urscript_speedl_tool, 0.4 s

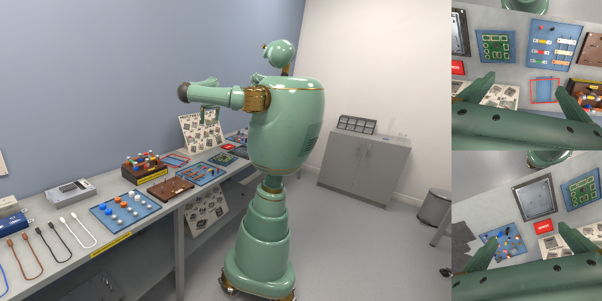R 225 273 1605, -1 100 0, -68 0 -73, 110. L -79 311 1294, 0 100 0, -69 0 -73, 110. Base. Camera 627, 2 37 93, 100 -7 0

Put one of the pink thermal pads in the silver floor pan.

speedl(in_tool([0.000, 0.000, 0.000, 0.00, 0.00, 0.00]), a=5) # right
rq_move(0) # right
speedl(in_tool([0.000, 0.000, 0.000, 0.00, 0.00, 0.00]), a=5) # left
rq_move(0) # left
set_base([-0.028, -0.190, 0.304])
